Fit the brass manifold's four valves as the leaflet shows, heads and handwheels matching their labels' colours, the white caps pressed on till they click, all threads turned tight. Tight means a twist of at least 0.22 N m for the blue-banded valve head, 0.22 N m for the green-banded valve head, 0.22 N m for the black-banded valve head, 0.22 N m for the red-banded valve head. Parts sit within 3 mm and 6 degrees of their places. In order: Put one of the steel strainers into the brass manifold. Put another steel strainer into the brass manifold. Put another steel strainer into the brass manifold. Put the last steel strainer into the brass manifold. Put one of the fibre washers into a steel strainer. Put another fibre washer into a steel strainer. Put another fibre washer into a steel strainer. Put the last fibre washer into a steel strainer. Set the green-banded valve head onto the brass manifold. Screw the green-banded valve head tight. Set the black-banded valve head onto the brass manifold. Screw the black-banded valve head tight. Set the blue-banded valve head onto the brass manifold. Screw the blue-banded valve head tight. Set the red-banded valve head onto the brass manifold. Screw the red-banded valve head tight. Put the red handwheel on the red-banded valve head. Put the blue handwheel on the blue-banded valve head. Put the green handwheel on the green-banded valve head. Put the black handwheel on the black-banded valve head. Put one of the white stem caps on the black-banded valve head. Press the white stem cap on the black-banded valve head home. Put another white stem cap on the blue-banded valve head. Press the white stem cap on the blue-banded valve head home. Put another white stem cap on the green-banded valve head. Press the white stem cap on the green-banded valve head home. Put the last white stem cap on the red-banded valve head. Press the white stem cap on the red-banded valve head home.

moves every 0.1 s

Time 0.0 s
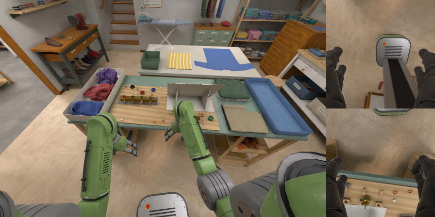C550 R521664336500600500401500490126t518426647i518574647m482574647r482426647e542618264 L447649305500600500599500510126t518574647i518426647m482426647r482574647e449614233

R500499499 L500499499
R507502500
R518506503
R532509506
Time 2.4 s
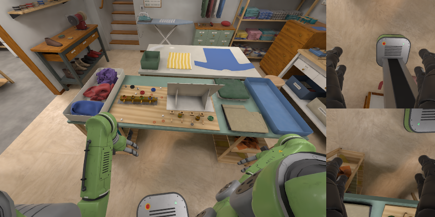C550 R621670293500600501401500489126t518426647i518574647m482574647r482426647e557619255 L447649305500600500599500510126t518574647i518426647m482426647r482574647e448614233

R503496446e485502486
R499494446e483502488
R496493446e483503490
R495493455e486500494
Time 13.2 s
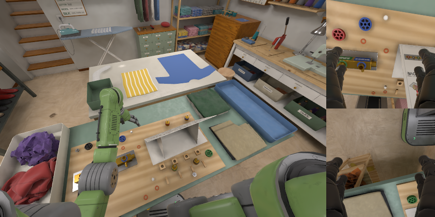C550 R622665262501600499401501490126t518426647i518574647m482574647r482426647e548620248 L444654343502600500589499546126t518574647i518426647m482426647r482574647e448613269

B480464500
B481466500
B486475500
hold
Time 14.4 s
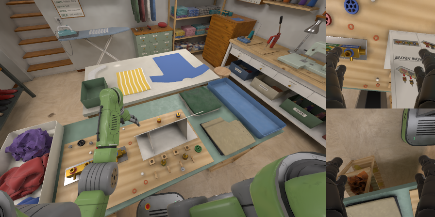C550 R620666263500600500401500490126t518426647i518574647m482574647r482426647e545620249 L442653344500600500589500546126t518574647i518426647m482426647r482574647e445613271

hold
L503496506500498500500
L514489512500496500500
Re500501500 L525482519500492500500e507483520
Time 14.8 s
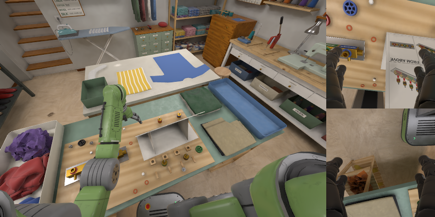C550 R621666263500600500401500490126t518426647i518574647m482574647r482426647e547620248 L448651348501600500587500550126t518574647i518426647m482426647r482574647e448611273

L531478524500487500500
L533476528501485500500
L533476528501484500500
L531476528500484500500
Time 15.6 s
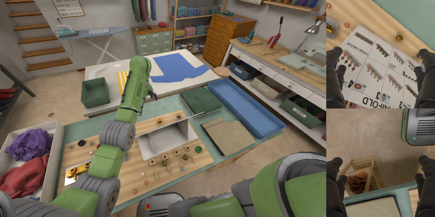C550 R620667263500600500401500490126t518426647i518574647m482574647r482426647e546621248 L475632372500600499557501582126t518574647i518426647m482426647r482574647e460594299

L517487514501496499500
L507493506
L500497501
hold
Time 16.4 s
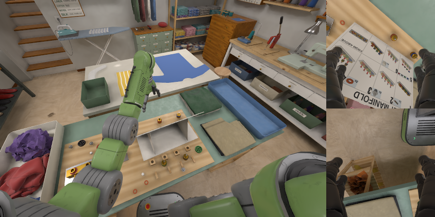C550 R620667263500600500401500490126t518426647i518574647m482574647r482426647e546621248 L478629375500600500555500583126t518574647i518426647m482426647r482574647e462591303

hold
L496501498t500494500i500506500m500506500r500494500
L490503496500499500500t500489500i500511500m500511500r500489500
Re500501500 L483507494500496500500t500489500i500512500m500512500r500488500e491501493
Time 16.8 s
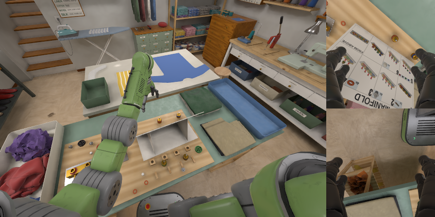C550 R620667263500600500401500490126t518426647i518574647m482574647r482426647e546621248 L475631374500600500554500584115t518566647i518435647m482435647r482565647e461592303

L477510492500493500500t500491500i500511500m500511500r500489500
L472513490500490500500t500493500i500511500m500511500r500489500
L469515489500488500500t500495500i500511500m500511500r500489500
L468515490500487500500t500495500i500511500m500511500r500489500
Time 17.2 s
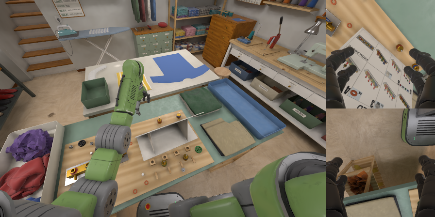C550 R620667263500600500401500490126t518426647i518574647m482574647r482426647e546622248 L464637371500600500540500592093t518557647i518448647m482448647r482552647e456597298

L469515490500487500500t500494500i500511500m500511500r500489500
L469515489500488500500t500492500i500511500m500511500r500489500
L468515489499488500500t500491500i500512500m500511500r500488500
L468515489499487500500t500491500i500512500m500512500r500488500
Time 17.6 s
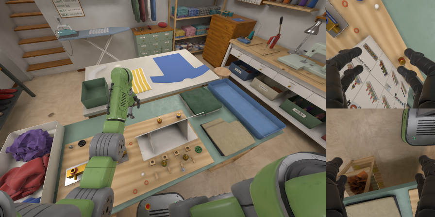C550 R620667263500600500401500490126t518426647i518574647m482574647r482426647e547622248 L450644366501600500522500598070t518547647i518461647m482461647r482539647e449604293

L469515490500487500500t500491500i500512500m500512500r500488500
L469516490500488501500t500492500i500512500m500512500r500488500
L469516489500488501500t500490500i500513500m500513500r500487500
L469515489500487500500t500488500i500506500m500506500r500494500
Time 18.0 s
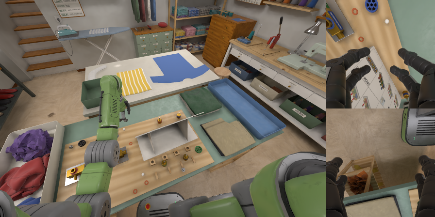C550 R620667263500600500401500490126t518426647i518574647m482574647r482426647e547622248 L436651362501600500503500600044t518535647i518476647m482475647r482524647e444610289

L469515490500487500500t500488500i500506500m500506500r500494500
L469515490500488500500t500487500
L469515489500488500500t500495498i500510497m500511497r500490497
L469515489500487501500t500498500i500501500m500501500r500499500
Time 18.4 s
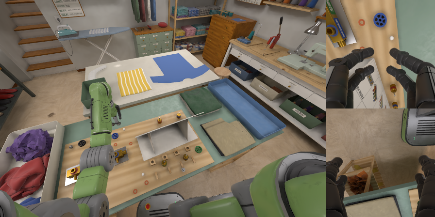C550 R620667263500600500401500490126t518426647i518574647m482574647r482426647e547622248 L423658358501600500484500599024t518523646i518483646m482483646r482517646e439616286

L469516490499487501500t500498500i500499500m500499500r500501500
L469516490500488500500
L469516490500488500500
L470516489500487500500
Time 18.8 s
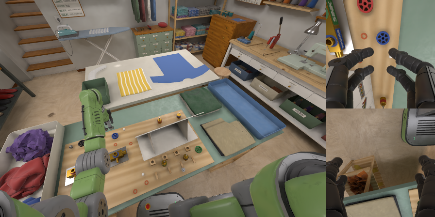C550 R620667263500600500401500490126t518426647i518574647m482574647r482426647e547622248 L409666354501600500465501594025t518521647i518480646m482480646r482520646e434620283

L470515490500487501500
L470515490500488501500
L470516490500488500500
L470517490501488500500
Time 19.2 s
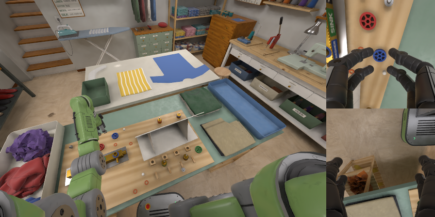C550 R620667263500600500401500490126t518426647i518574647m482574647r482426647e547622248 L396673350501600500448501585025t518521647i518480646m482480646r482520646e428623282

L470516490501488501500
L470517489500487501500
L470517490500487501500
L473518491500488500500
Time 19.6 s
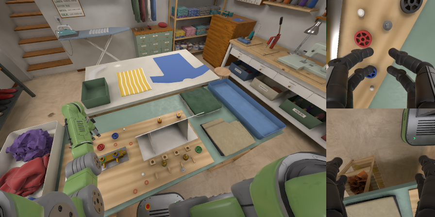C550 R620667263500600500401500490126t518426647i518574647m482574647r482426647e547622248 L383681346501600500432501574025t518521647i518480646m482480646r482520646e423625281

L476518492500490500500
L482516493501493501500
L489513495
L495508497
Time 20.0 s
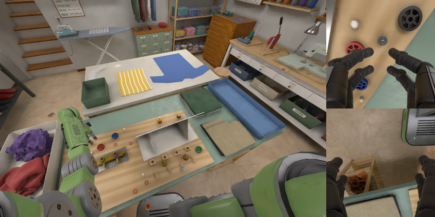C550 R620667263500600500401500490126t518426647i518574647m482574647r482426647e547622248 L376688344501600500426501568025t518521647i518480646m482480646r482520646e420626280

L499503498
hold
hold
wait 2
L501498498
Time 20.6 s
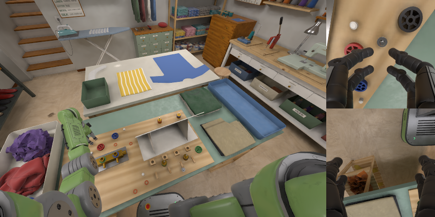C550 R620667263500600500401500490126t518426647i518574647m482574647r482426647e547622248 L376688344500600500427500568025t518521647i518480646m482480646r482520646e420626280

hold
L501499499
hold
hold
L498507499
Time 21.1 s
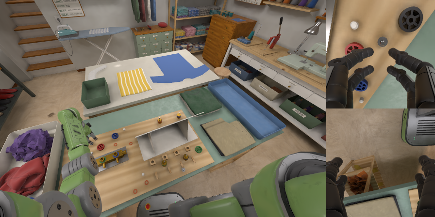C550 R620667263500600500401500490126t518426647i518574647m482574647r482426647e547622248 L376688343500600500427500568025t518521647i518480646m482480646r482520646e420626280

L496515499
L496517499
L498516500
L500514499
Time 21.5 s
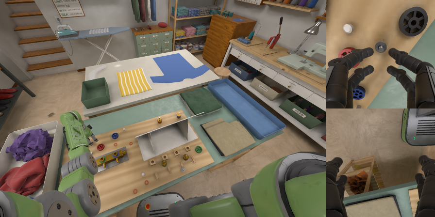C550 R620667263500600500401500490126t518426647i518574647m482574647r482426647e547622248 L375695343501600500427501568025t518521647i518480646m482480646r482520646e419627280

L501510499
L501505499
hold
hold
Lt500497500i500502500m500503500r500498500
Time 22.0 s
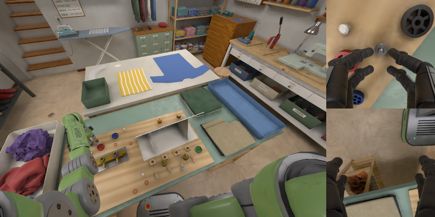C550 R620667263500600500401500490126t518426647i518574647m482574647r482426647e547622248 L375698343500600500427500568025t518521647i518480646m482480646r482520646e419627281

Lt500495500i500505500m500505500r500495500
Lt500495500
Lt500495500i500505500m500505500r500495500
Lt500495500i500505500m500505500r500495500
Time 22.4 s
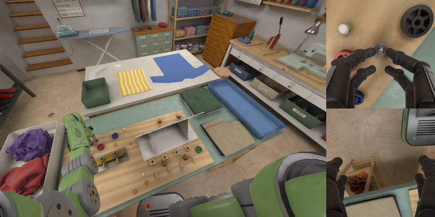C550 R620667263500600500401500490126t518426647i518574647m482574647r482426647e547622248 L375698343500600500427500568015t518515647i518484647m482485647r482515647e419627280

Lt500495500i500505500m500505500r500495500
Lt500495500i500505500m500505500r500495500
Lt500499500i500503500m500505500r500495500
Li500501499m500505500r500495500
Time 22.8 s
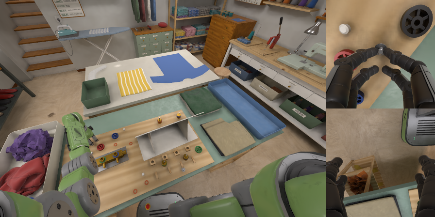C550 R620667263500600500401500490126t518426647i518574647m482574647r482426647e547622249 L375698344500600500427500568009t518512647i518487647m482490647r482510647e419627281

Lt500500499m500505500r500495500
Lt500496499i500504499m500502499r500498499
Lt500493498i500510497m500506497r500494497
hold
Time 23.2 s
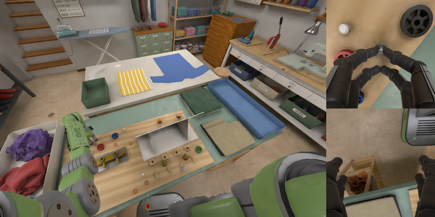C550 R620667263500600500401500490126t518426647i518574647m482574647r482426647e547622248 L375698344500600500427500568009t518511647i518486647m482493646r482507646e419627281

Li500511496m500506497r500494497
hold
hold
L500494498
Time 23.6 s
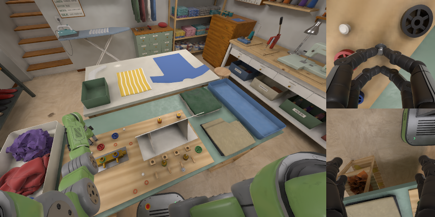C550 R620667263500600500401500490126t518426647i518574647m482574647r482426647e547622248 L375698343500600500427500568008t518511647i518487647m482494646r482506646e419627281

L501486497500499500500
L501482494500495500500
L502482490500491500500
L503483483500486500500
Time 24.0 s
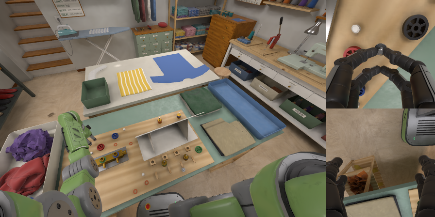C550 R620667263500600500401500490126t518426647i518574647m482574647r482426647e547622248 L376691340500600500420500560008t518511647i518487647m482494646r482506646e420628278

L504484478499483500500
L504485476499482500500
L505487476500481499500
L506489475500481499500
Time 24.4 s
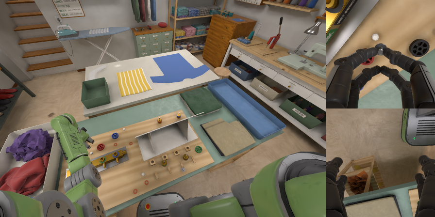C550 R620667263500600500401500490126t518426647i518574647m482574647r482426647e547622249 L378684330500600501407500536008t518511647i518487647m482494646r482506646e424631270

L508490475499482500500
L509490475499482500500
L510491475499481499500
L510493476499482499500
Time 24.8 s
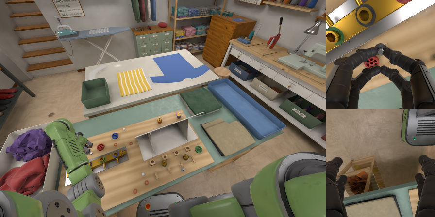C550 R620667263500600500401500490126t518426647i518574647m482574647r482426647e547622249 L382680320500600501400500509008t518511647i518487647m482494646r482506646e429634262

L510494477499484500500
L510495479499490500500
L510496482499495499500
L506498490
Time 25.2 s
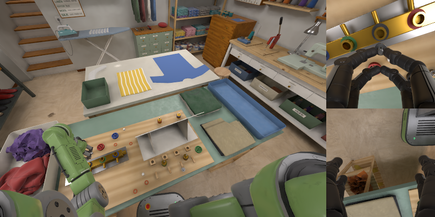C550 R620667263500600500401500490126t518426647i518574647m482574647r482426647e547622249 L386678312500600500400500495008t518511647i518487647m482494646r482506646e434636256

hold
L500500499
hold
L500500498
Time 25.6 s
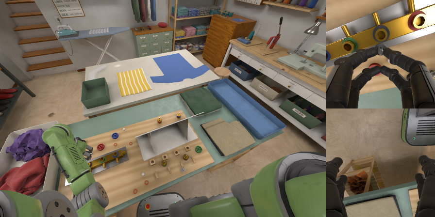C550 R620667263500600500401500490126t518426647i518574647m482574647r482426647e547622249 L386679311501600500400501496008t518511647i518487647m482494646r482506646e434635255

L500501492
L501502486
L501505487
L500508491
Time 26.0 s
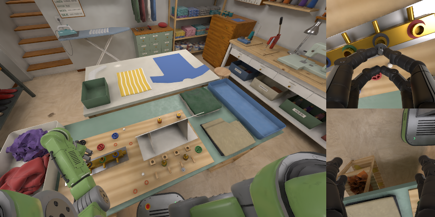C550 R620667263500600500401500490126t518426647i518574647m482574647r482426647e547622249 L386680307501600500400501496008t518511647i518487647m482494646r482506646e435636253

L500510495500500501500
L500510498
L500510500
L500509500
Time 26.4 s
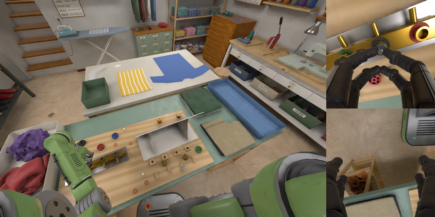C550 R620667263500600500401500490126t518426647i518574647m482574647r482426647e547622249 L386685306500600500400500496007t518510647i518488647m482494646r482506646e437638251

L500505499
hold
hold
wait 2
L500501499
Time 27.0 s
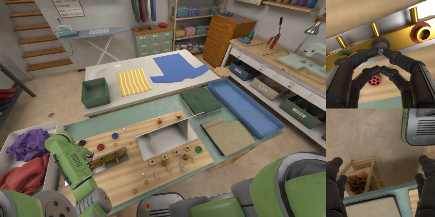C550 R620667263500600500401500490126t518426647i518574647m482574647r482426647e547622249 L386686306500600500400500496007t518511647i518488647m482494646r482506646e437639251

hold
hold
Lt500497499i500505499m500503499r500497499
Lt500499500i500500501m500501500r500499500
Lt500501500i500499500m500499500r500501500
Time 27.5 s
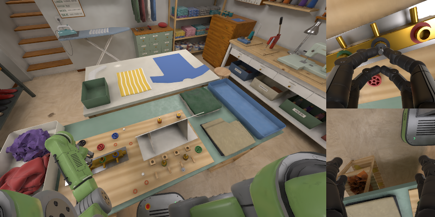C550 R620667263500600500401500490126t518426647i518574647m482574647r482426647e547622249 L386686306500600500400500496007t518511648i518488647m482493646r482507646e437639251

Lt500502500i500498500m500498500r500502500
Li500497500m500498500r500502500
Lt500503499i500496500m500497499r500503499
Lt500507499i500489500m500490500r500510500
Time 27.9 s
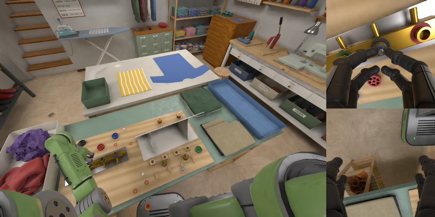C550 R620667263500600500401500490126t518426647i518574647m482574647r482426647e547622249 L386686306500600500400500496013t518515647i518486646m482491646r482509646e437639251

Lt500507499i500487500m500489500r500511500
Li500493500m500491501r500509501
Li500500501
Li500503500
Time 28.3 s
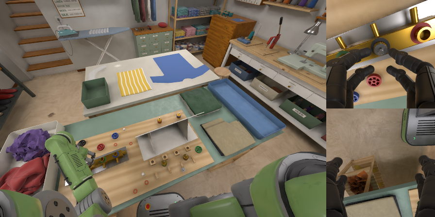C550 R620667263500600500401500490126t518426647i518574647m482574647r482426647e547622249 L386686306500600500400500496027t518521646i518477647m482481646r482519646e437639251

Lm500499500r500501500
Lm500499500
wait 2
L499491499
L498483500500502500500
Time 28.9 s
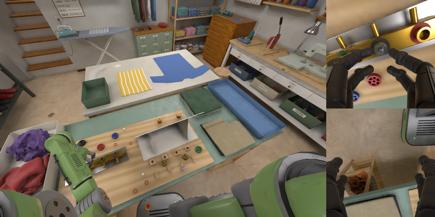C550 R620667263500600500401500490126t518426647i518574647m482574647r482426647e547622249 L386685306500600500400500496026t518521646i518479646m482480647r482520646e437638251

L493484504500509500500
L486490507500519499500
L479495511500531499500
L474499514500540500500
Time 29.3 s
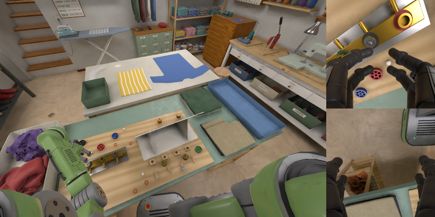C550 R620667263500600500401500490126t518426647i518574647m482574647r482426647e547622249 L380680310501600500403501524026t518521646i518479646m482480647r482520646e431635256

L472502515500544501500
L472504515501545501500
L473504514501545500500
L474504514501545500500
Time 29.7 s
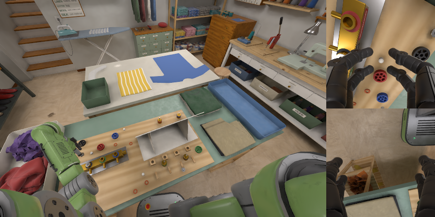C550 R620667263500600500401500490126t518426647i518574647m482574647r482426647e547622249 L370681315501600499432501574026t518521646i518479646m482480647r482520646e422630264

L473505514501545501500
L473506514501545501500
L473506514501545501500
L473506514501545501500
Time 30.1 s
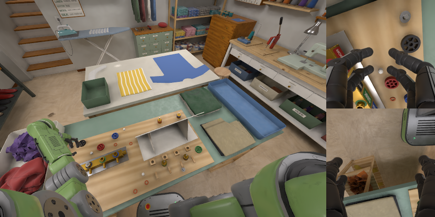C550 R620667263500600500401500490126t518426647i518574647m482574647r482426647e547622249 L356684323501600499503501600026t518521646i518479646m482480647r482520646e412623271

L474505514501543501500
L476505513501539501500
L479504512502526501500
L483504509501512501500
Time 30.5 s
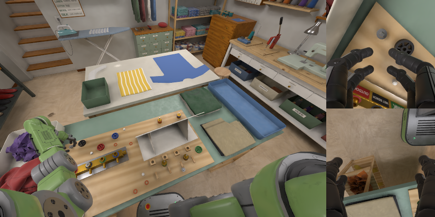C550 R620667263500600500401500490126t518426647i518574647m482574647r482426647e547622248 L346687329501600499555500584026t518521646i518479646m482480647r482520646e403615278

L490502505501504501500
hold
hold
hold
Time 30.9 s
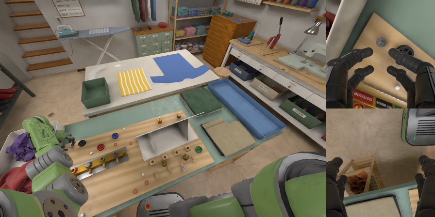C550 R621667263500600500401500490126t518426647i518574647m482574647r482426647e547622248 L343688330500600500558500582026t518521646i518479646m482480647r482520646e400613280

hold
hold
L502498500
hold
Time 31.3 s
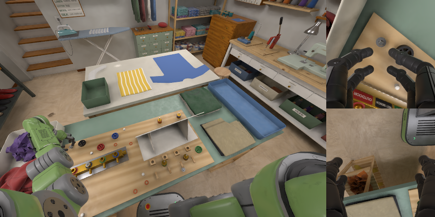C550 R620667263500600500401500490126t518426647i518574647m482574647r482426647e547622248 L343688330500600500557500582026t518521646i518479646m482480647r482520646e401613280

hold
hold
L499507500
L498515501
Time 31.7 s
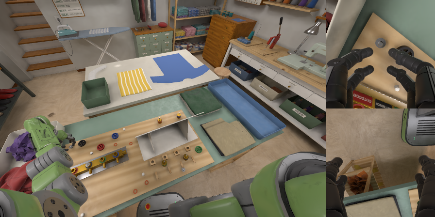C550 R620667263500600500401500490126t518426647i518574647m482574647r482426647e547622249 L343690331500600500558500582026t518521646i518479646m482480647r482520646e400613281

L499517500
L500516500
L500514499
L501510499
